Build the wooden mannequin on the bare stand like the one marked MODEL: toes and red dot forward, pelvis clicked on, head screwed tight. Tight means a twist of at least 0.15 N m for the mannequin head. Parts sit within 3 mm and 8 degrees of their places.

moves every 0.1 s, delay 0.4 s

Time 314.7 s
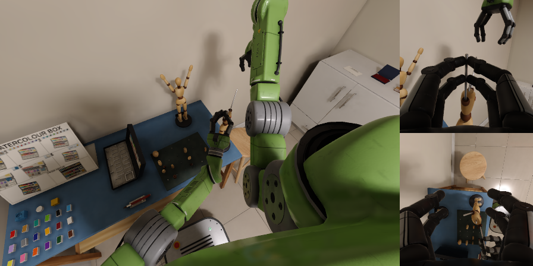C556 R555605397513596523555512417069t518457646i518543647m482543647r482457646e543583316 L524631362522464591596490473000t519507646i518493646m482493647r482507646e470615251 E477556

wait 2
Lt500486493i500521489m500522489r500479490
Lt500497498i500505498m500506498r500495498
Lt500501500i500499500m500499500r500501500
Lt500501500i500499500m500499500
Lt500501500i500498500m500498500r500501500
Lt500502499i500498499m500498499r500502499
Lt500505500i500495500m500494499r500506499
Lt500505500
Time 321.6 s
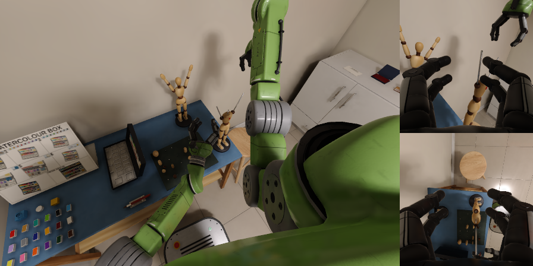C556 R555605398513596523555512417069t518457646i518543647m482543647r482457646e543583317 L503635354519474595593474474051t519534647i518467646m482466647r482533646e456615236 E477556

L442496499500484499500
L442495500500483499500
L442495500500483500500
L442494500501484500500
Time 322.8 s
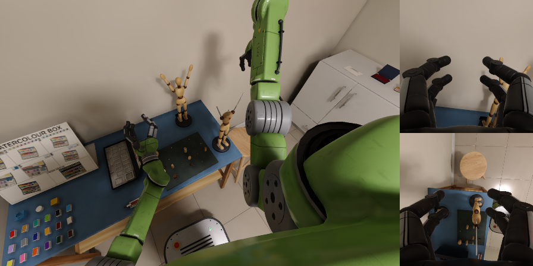C556 R555605398513596523555512417069t518457646i518543647m482543647r482457646e543583317 L432632353459473587590475534051t519534647i518466646m482466647r482534646e450614229 E477556

L444490493500485499500
L443489491500489500500
L442490489500494500500
L443490487
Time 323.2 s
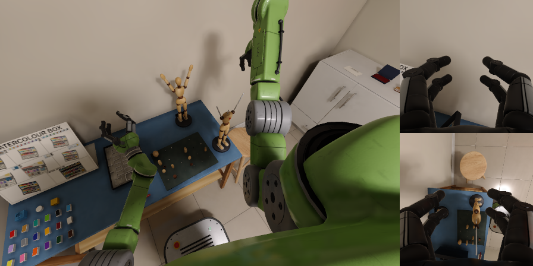C556 R555605398513596523555512417069t518457646i518543647m482543647r482457646e543583317 L409628352441473576581475553051t519534647i518466646m482466647r482534646e448614234 E477556

L444491485
L445492482
L449493482
L460495484
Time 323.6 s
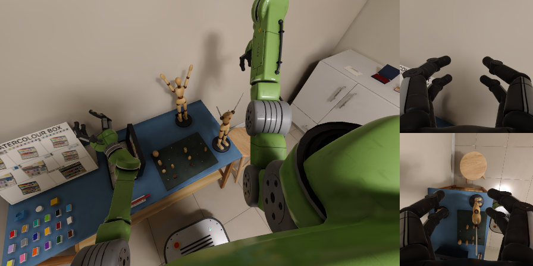C556 R556605398513596523555512417069t518457646i518543647m482543647r482457646e543583316 L386624349431473567572475565051t519534647i518466646m482466647r482534646e446614237 E477556

L473496489
L486499493
hold
hold
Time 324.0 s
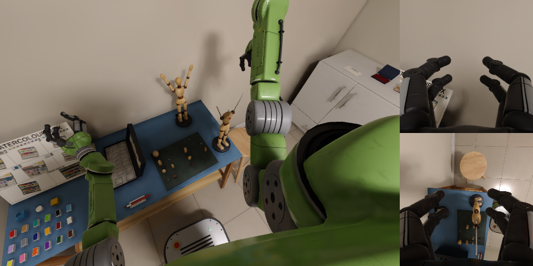C556 R556605398513596523555512417069t518457646i518543647m482543647r482457646e543583317 L364621343430473566572475565051t519534647i518466646m482466647r482534646e442615236 E477556

hold
hold
L500499499
hold
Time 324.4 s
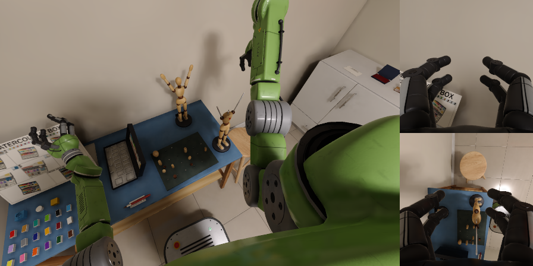C556 R556605398514596523555512417069t518457646i518543647m482543647r482457646e543583316 L356621340430473566572475565051t519534647i518466646m482466647r482534646e441616236 E477556

hold
L501500499
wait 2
R490507502t500503500i500497500m500497500r500503500
R478516506499500501500t500509500i500492500m500492500r500509500
R463527509498497501500t500512500i500488500m500488500r500512500 L499499499
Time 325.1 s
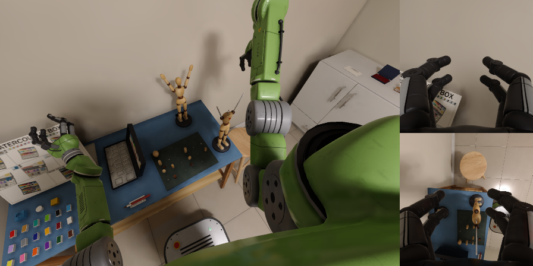C556 R556605398514596523555512417069t518457646i518543647m482543647r482457646e543583316 L357621340430473566571475565051t519534647i518466646m482466647r482534646e441616236 E477556

R453534510497494502500t500512500i500488500m500488500r500512500
R446541505497491502500t500512500i500488500m500488500r500512500
R446542497497490502500t500507500r500508500
R447542486498489502500t500505498i500492498m500492498r500508498
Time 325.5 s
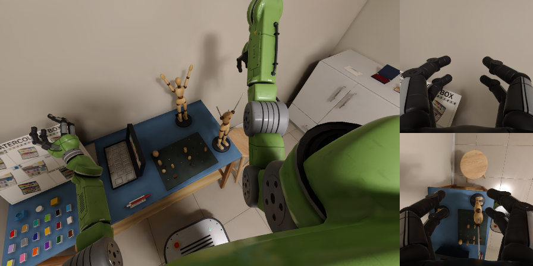C556 R551608399513597522555512417064t518460647i518540647m482541647r482460646e541584318 L357621340430473566571475565051t519534647i518466646m482466647r482534646e440616237 E477556

R449541477498489502500t500502500i500498500m500498500r500501500
R451542469497489502500t500501500i500498500m500499500r500501500
R454541464496489502500t500507499i500490498m500490498r500510498
R459540461496489501500t500501500i500499500m500499500r500501500
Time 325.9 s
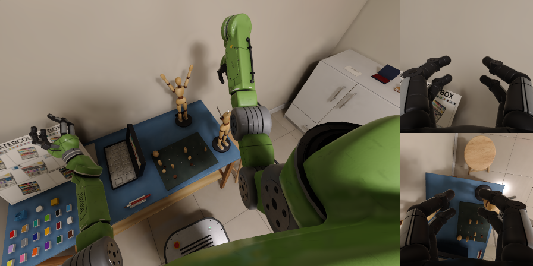C556 R531624401509598519563509423036t518475647i518527647m482527647r482474646e534593319 L357621340430473566571475565051t519534647i518466646m482466647r482534646e441616236 E477556

R461540457496489501500t500502499i500496499m500496499r500503499
R464540455496489501500t500498501i500503501m500503501r500497501
R465541453496489501500m500501501r500499501
R467540453496489501500i500502501
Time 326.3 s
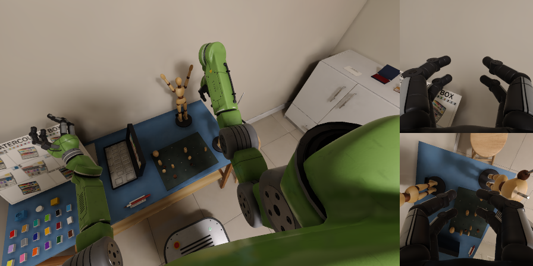C556 R511641390504599516574507433028t518478646i518522646m482523646r482477646e527605310 L357620340430473566571474565051t519534647i518466646m482466647r482534646e441616236 E477556

R468540452496489501500
R470541451495489501500
R471543451495489500500
R472543451495489500500
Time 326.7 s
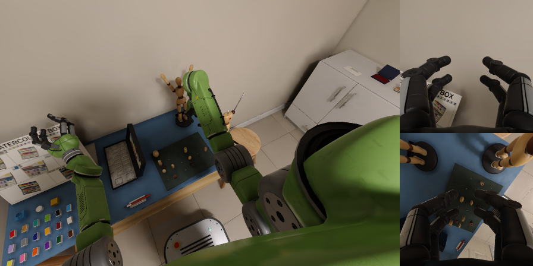C556 R495658372501599511584505446026t518479646i518521646m482521646r482479646e525615297 L357621340430473566571474565051t519534647i518466646m482466647r482534646e441616236 E477556

R473543451496489500500
R473544451497489500500
R474544452498489501500
R476542455499490501500
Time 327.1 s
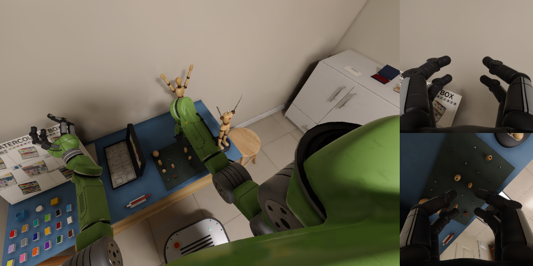C556 R482675352500600505591502459027t518479646i518522646m482521646r482479646e524624286 L357621341430473566571474565051t519534647i518466646m482466647r482534646e441616237 E477556

R479540459500491501500
R485532471500494501500
R491522483
R497510494
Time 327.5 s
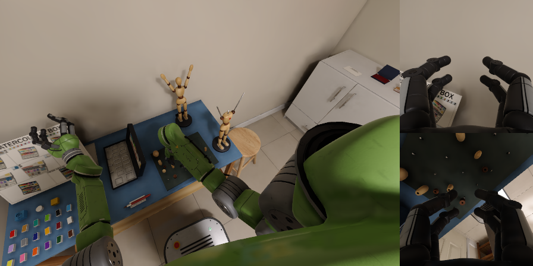C556 R471693333501600501597499474027t518479646i518522646m482521646r482479646e525631278 L357621341430473566571474565051t519534647i518466646m482466647r482534646e441616237 E477556

R500503498
hold
hold
hold
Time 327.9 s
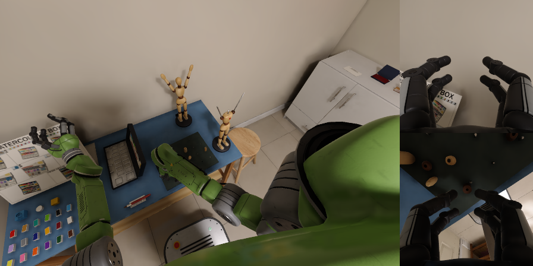C556 R464707320501600500599499483027t518479646i518522646m482521646r482479646e524634274 L357621341430473566571474565051t519534647i518466646m482466647r482534646e441616237 E477556

hold
R502500501
hold
hold
hold
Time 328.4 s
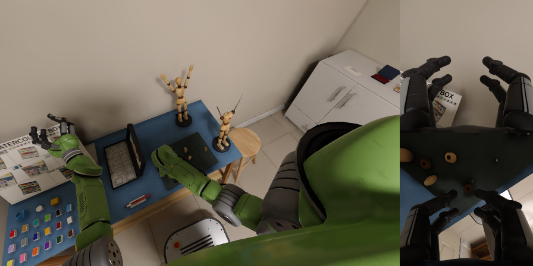C556 R464708320500600500598500483027t518479646i518522646m482521646r482479646e525635274 L357621341430473566571474565051t519534647i518466646m482466647r482534646e441616237 E477556

R502505499
R503511499
R503513499
R502512499
R501508500
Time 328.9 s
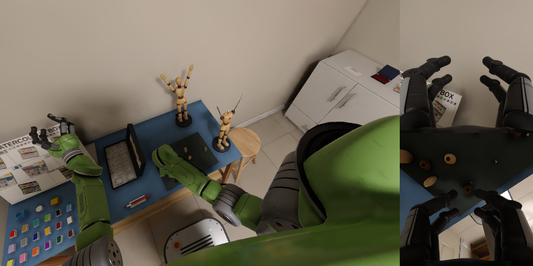C556 R464708320500600500598500483027t518479646i518522646m482521646r482479646e525635274 L357621341430473566571474565051t519534647i518466646m482466647r482534646e441616237 E477556

R501506499t500502500i500498500m500498500r500502500
Rt500508500i500492500m500492500r500508500
Rt500501500i500498500m500498500r500502500
Rt500505499i500492498m500492498r500507498
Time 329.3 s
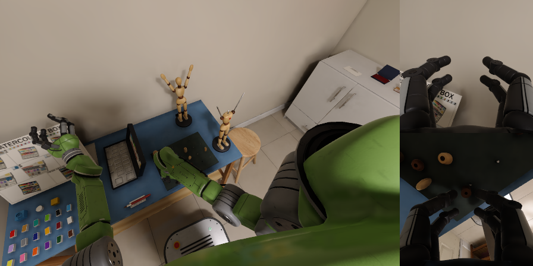C556 R465713320500600500599500483027t518479646i518522646m482521646r482479646e525636274 L357621341430473566571474565051t519534647i518466646m482466647r482534646e441616237 E477556

Rt500503500i500497500m500497500r500503500
Ri500496500m500496500
Rt500498501i500502501m500497501r500502501
Rt500501500i500498500m500499500r500501500
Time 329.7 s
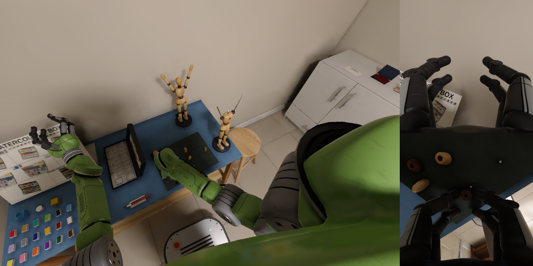C556 R465715320500600500598500483018t518483646i518517647m482517647r482483646e525636274 L357621341430473566571474565051t519534647i518466646m482466647r482534646e441616237 E477556

Rt500505498i500493497m500495498r500505498
Rt500510497i500487495m500490496r500510496
R501499500t500510496i500486494m500489495r500511495
R501495500t500510496
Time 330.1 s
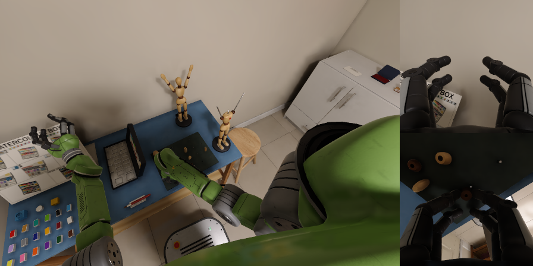C556 R465715320500600500598500483017t518484647i518516647m482513646r482486646e525636274 L357621341430473566571474565051t519534647i518466646m482466647r482534646e441616237 E477556

R501490500500501500500i500486495r500506498
R503481500500504500500
R506474503500508500500
R511467517500515500500
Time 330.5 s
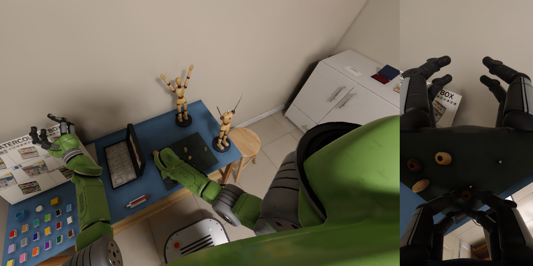C556 R465715320500600500598500483013t518486646i518515646m482506644r482493643e525636274 L357621341430473566571474565051t519534647i518466646m482466647r482534646e441616237 E477556

R515463532500521500500
R514463546500525500500
R511465554500527500500
R509467558500528500500
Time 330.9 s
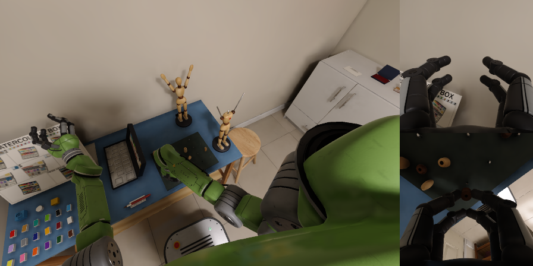C556 R466706321500600500597500475013t518486646i518514646m482506643r482494644e526635273 L357621341430473566571474565051t519534647i518466646m482466647r482534646e441616237 E477556

R508467558500528499500
R509466557500527499500
R511464556501527500500
R514463554501527500500
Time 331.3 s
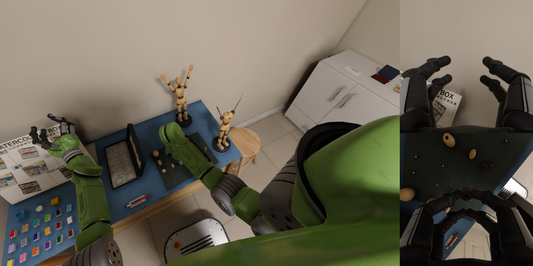C556 R471692340499600500582501442013t518486646i518514646m482506643r482494644e523631280 L357621341430473566572475565051t519534647i518466646m482466647r482534646e441616237 E477556

R516462551501527500500
R520460548500527500500
R526458544500527500500
R533456537500527500500
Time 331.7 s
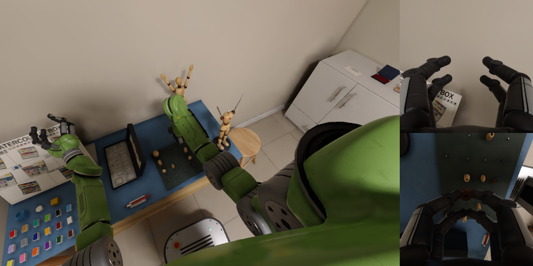C556 R475678364499600500553500415013t518486646i518514646m482506643r482494644e517623297 L357621341430473566571474565051t519534647i518466646m482466647r482534646e441616236 E477556

R539457529501527500500
R546457519501527499500
R551458509500527499500
R555462497499527500500
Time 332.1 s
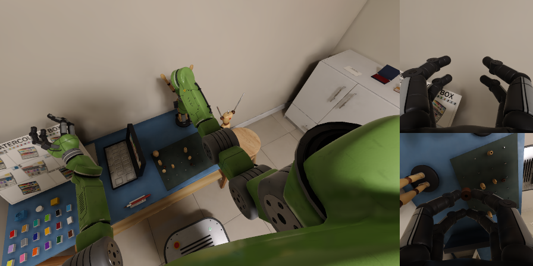C556 R484662383499600500517500402013t518486646i518514646m482506643r482494644e516612312 L357621340430473566571475565051t519534647i518466646m482466647r482534646e441616236 E477556

R556466489499527500500e526479490 Le501512499
R552473482499525499500
R546479479499522499500
R533489482499516499500
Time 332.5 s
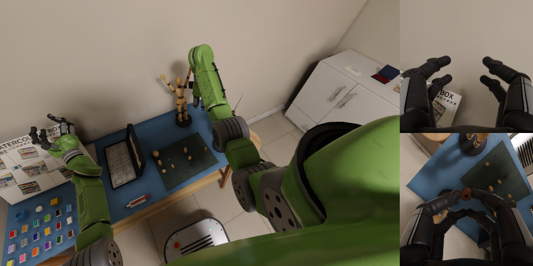C556 R503644390500600501478501402013t518486646i518514646m482506643r482494644e523603318 L357621340430473566572475565051t519534647i518466646m482466647r482534646e441616236 E477556

R520496488499510499500
R508501494
R502501497
hold
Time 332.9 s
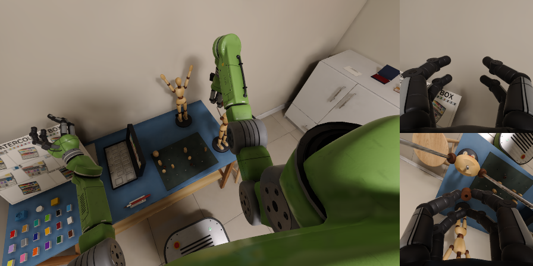C556 R523634384499600501447501415013t518486646i518514646m482506643r482494644e533598312 L357621340430473566572475565051t519534647i518466646m482466647r482534646e441619236 E477556

hold
hold
hold
hold
